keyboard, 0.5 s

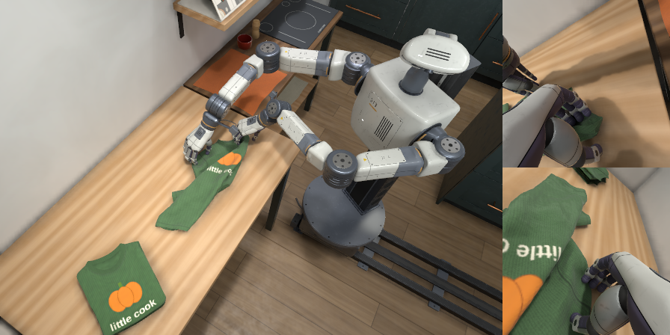R -121 1101 785, -1 100 0, -70 -1 -71, 47, tips 15 16 124, 21 78 125, 4 77 125, -12 78 122, -28 80 109. L 54 1101 890, -1 100 1, 100 1 -6, 44, tips 15 -17 124, 21 -76 125, 4 -76 125, -13 -76 122, -27 -79 109. Base. Camera 1917, 6 83 56, 100 -7 0

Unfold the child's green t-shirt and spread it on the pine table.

R> x11 thumb -1 5 1 index 0 -5 0 middle 0 -5 0 ring 0 -5 0 little 0 -6 0 L> x10 thumb 0 -5 0 index 1 5 0 middle 0 4 1 ring 0 6 0 little 0 4 0
